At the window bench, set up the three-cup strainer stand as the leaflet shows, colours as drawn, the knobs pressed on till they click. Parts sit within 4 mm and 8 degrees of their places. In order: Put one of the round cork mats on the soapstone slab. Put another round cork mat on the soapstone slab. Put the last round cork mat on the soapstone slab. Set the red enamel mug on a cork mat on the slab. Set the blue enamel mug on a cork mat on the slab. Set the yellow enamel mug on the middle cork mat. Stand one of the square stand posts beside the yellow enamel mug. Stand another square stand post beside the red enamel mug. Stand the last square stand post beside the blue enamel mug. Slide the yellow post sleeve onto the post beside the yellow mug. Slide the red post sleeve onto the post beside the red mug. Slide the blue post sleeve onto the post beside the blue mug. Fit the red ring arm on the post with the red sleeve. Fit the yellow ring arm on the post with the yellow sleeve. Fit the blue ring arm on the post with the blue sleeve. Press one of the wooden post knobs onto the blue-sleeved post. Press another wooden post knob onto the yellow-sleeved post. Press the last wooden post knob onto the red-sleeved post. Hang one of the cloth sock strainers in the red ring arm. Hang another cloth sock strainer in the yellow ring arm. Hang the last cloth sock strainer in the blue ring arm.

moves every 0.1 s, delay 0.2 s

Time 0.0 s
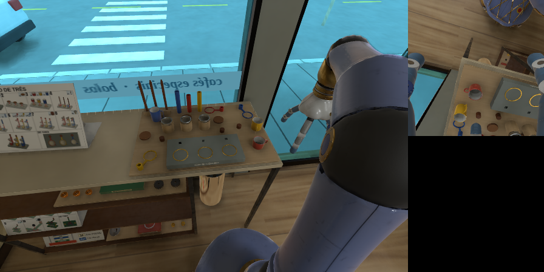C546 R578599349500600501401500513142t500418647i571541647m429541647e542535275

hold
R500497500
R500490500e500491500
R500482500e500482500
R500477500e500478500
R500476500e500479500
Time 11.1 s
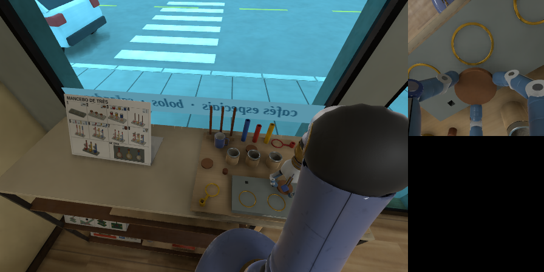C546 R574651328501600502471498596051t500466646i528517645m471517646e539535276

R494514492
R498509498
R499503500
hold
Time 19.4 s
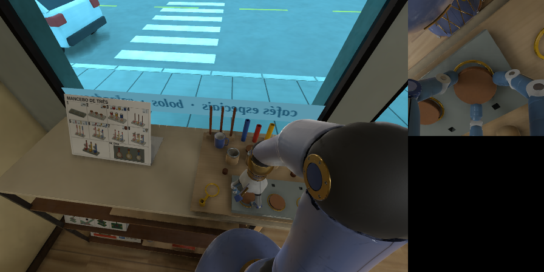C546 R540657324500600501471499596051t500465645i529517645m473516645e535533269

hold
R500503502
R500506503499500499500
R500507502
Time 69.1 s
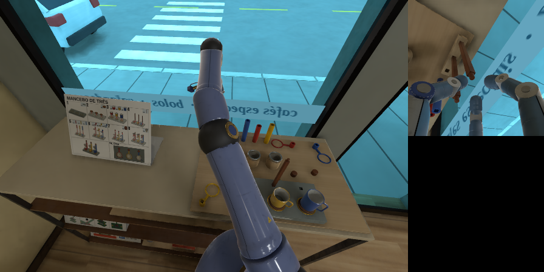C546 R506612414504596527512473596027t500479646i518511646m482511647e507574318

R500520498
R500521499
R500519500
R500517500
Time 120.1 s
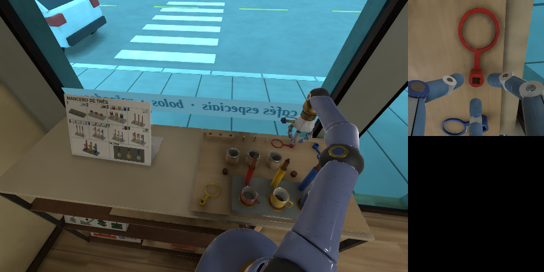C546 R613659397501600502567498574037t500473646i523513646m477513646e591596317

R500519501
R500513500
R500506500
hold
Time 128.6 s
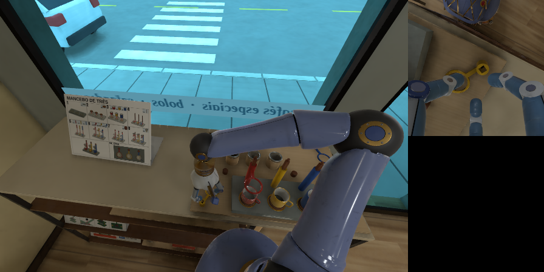C546 R498651322501600500402501519038t500473646i523513647m477513646e572557304

R499511499e497503504
Re500501501
hold
hold
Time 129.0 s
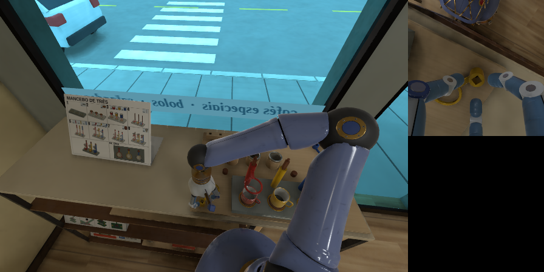C546 R496658321500600500402500518038t500473646i523513647m477513646e568559309

R500507500
R500515499501499500500
R500518499
R500515499
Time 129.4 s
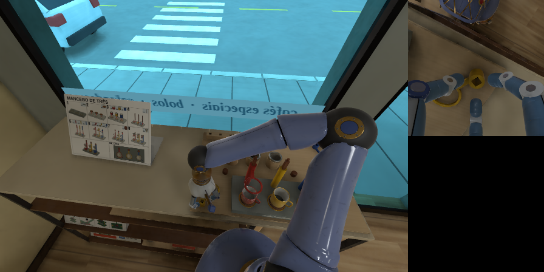C546 R496661321500600500402500518038t500473646i523513647m477513646e567560309

R500509500
R500503500
hold
hold
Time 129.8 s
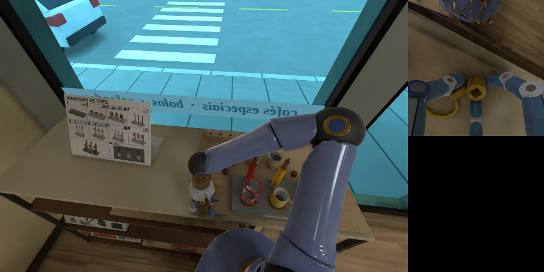C546 R496666321500600501402500518038t500473646i523513647m477513646e565561312

Rt500502500i498499500m502499500
Rt500508500i493496500m507496500
Rt500503500i497498499m503498499
Rt500510496i486492494m513492494
Rt500503500i497498500m503499500
Ri498499501m501499501
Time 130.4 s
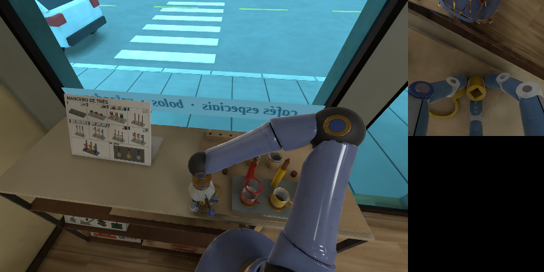C546 R496666321500600501402500517027t500478646i519511646m481511646e565561312

Rt500506498i493496497m507496497
Rt500516492i480488487m520488487
R500498500t500522487i473484479m527484480
R500490500t500520488i475485481m525486482
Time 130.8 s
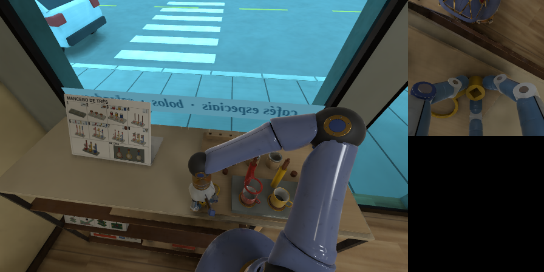C546 R496666321500600501402500517022t500481646i516509646m484509646e565561312

R500479500t500521488i474485481m526486482
R500466500t500521488i474484481m526486481
R500456500m526485481e511489482
R499449500e511490482
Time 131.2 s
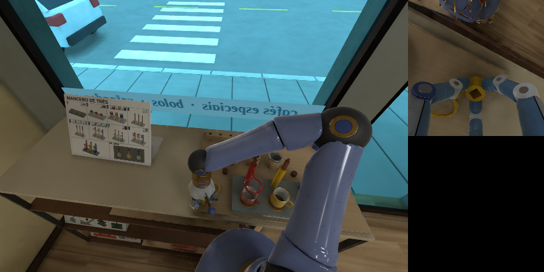C546 R496661321500600501402500518018t500482645i514509644m485508644e566559309

R499446500e510490482
R500446500499501499500e508491483
R503446500499504499500e506492483
R510449502499511500500e509491480
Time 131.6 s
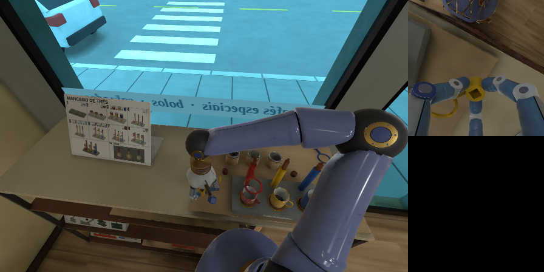C546 R496640321500600502402499518018t500482645i514509644m485508644e572555301

R518454504500518500500e511490476
R525464506500525499500e511491473
R529475506500530499500e511492472
R531485507500533499500e511493472
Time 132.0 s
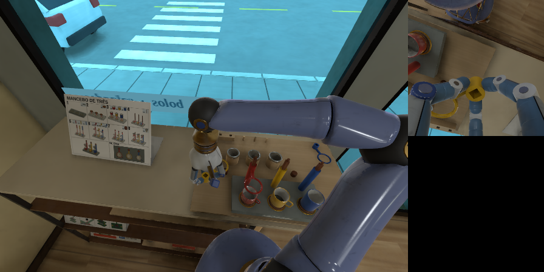C546 R500618322500600501405499533018t500482645i514509644m485508644e576551292

R532492507500533500500e510494474
R532496507500532500500e508495475
R531498507500532499500e506495476
R531499507500532499500e503496477
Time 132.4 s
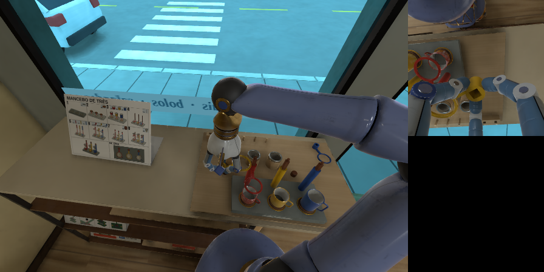C546 R515610325500600501435499576018t500482645i514509644m485508644e583548277

R531500507500532499500e502496477
R531500506500532500500e500495478
R531500507500532500500e498495480
R532500507500532499500e496495482
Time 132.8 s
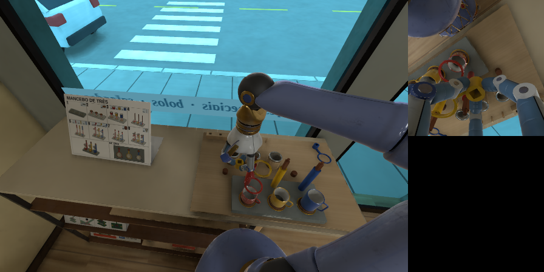C546 R527610328500600501473499596018t500482645i514509644m485508644e584546269

R531500507500532499500i475483481m527486481e494494483
R531499506500532499500e493493485
R531499507500532499500e491493487
R531500507501532499500e490494489
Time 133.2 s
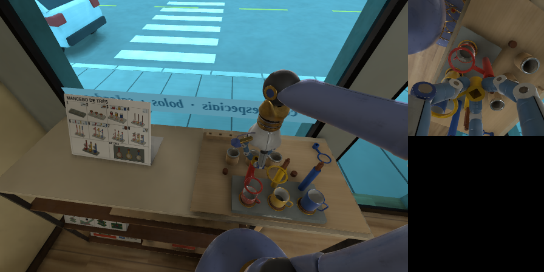C546 R541610331500600500521500598018t500482645i514509644m485508644e583544261

R531500507501532499500e489494491
R531499507500532500500e488493494
R531499507500532500500e487493497
R529500506500529499500e487494499
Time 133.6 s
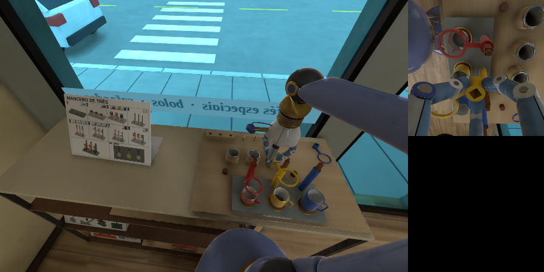C546 R555610334500600500565500576018t500482645i514509644m486508644e579542256

R525500505500525499500e489495501
R518502504501518499500e492497502
R511504502501511499500e495498501
R505503501500506499500
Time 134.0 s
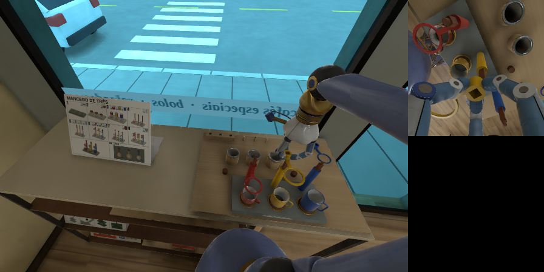C546 R568610337500600500593500538018t500482645i514509644m486508644e573539256

hold
hold
hold
R500506500500499501500
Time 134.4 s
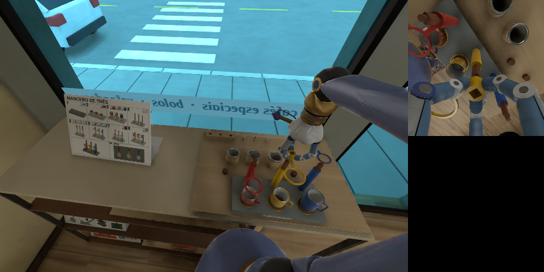C546 R570612337500600500595500530018t500482645i514509644m486508644e572539257

R500512501500499502500
R501516501500499502500
R500519500
R500523500
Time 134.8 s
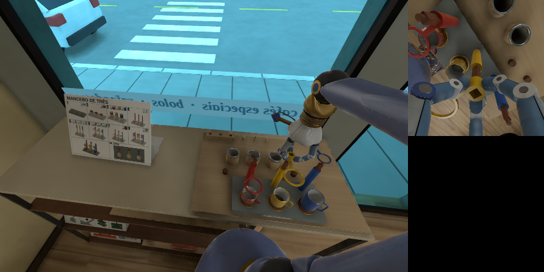C546 R570614338499600500595501531018t500482645i514509644m486508644e573539257

R500526500
R500521500
R500514500
hold
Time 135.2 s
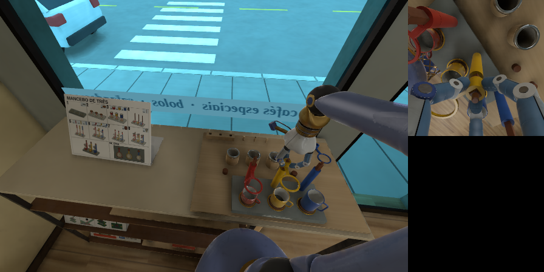C546 R570624338498600500595502532018t500482645i515509644m486508644e576540260

R500502500
hold
hold
Rt500511495i486491492m514492492
